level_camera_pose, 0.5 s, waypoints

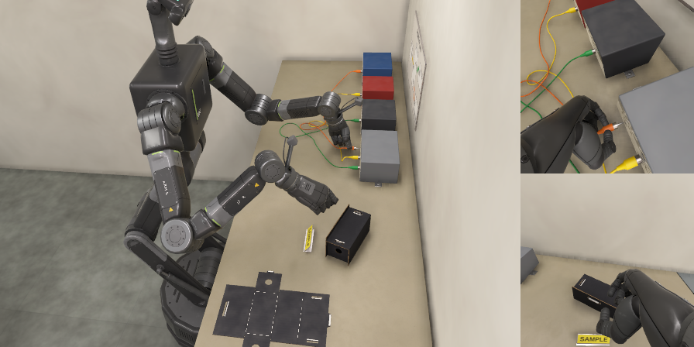R 106 940 1020, 20 91 37, 88 0 -47, 12, tips 17 28 106, 18 66 107, 6 44 74, -10 40 66, -22 39 60. L 265 1091 1463, 29 82 -49, -13 -47 -87, 1, tips 18 -36 106, 18 -57 108, 6 -45 62, -10 -43 56, -22 -42 51. Base. Camera 1112, -4 63 78, 100 7 0
R527735505520591537588500453012t500500500i500500500m500500500r500500500l500500500 L566773616529582451487453413001t500500500i500500500m500500500r500500500l500500500 B500500500

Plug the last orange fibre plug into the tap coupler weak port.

R526735505520591537588500453012l501500500 L568772615529582451487453413000t501486492i503513492r500500501l500500501
